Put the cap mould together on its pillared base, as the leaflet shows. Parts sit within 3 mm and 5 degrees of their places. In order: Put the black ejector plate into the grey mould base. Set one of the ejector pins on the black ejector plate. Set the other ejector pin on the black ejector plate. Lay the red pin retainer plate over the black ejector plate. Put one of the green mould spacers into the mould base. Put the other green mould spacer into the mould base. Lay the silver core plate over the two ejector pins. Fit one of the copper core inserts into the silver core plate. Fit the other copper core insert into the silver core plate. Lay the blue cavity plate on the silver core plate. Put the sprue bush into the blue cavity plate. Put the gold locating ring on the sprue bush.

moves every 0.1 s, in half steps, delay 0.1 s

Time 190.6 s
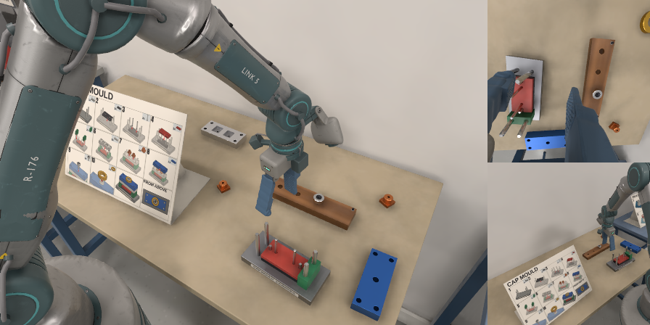C544 R516660390508599506573490567077e455530343

R461514600502512501500
R462514599502510501500
R460514599503510500500
R457512599503512500500
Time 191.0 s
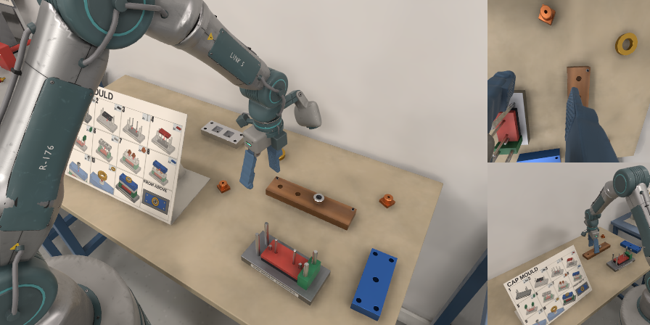C544 R508663412508600506579490560077e453535356

R454510597501512498500
R450512594500512500500
R447512592502510501500
R444510590502510501500
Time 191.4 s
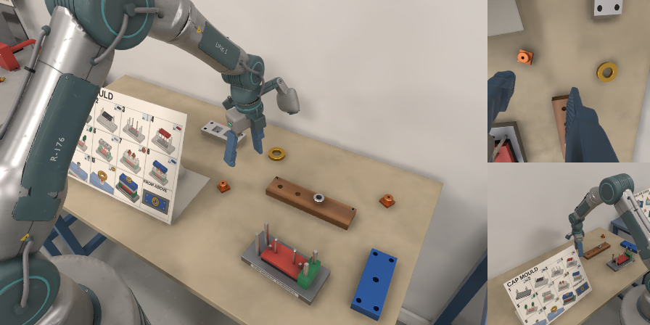C544 R498666434509600504585490553077e449541368

R440506588503512499500
R436506584503512499500
R430506580502512501500
R426504576502512501500
